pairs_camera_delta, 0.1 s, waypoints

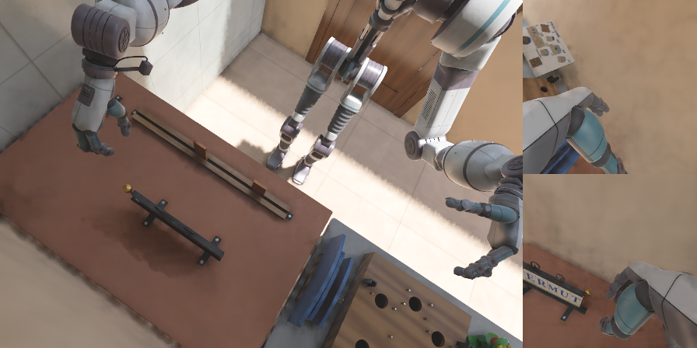R -365 -87 717, -3 43 90, -54 75 -38, 41, tips 21 27 154, 30 89 155, 6 88 154. L 423 132 606, -99 8 -12, -10 -98 18, 119, tips 21 13 152, 30 -130 154, 6 -130 154. Base. Camera 977, 15 -35 -92

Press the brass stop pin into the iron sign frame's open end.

done
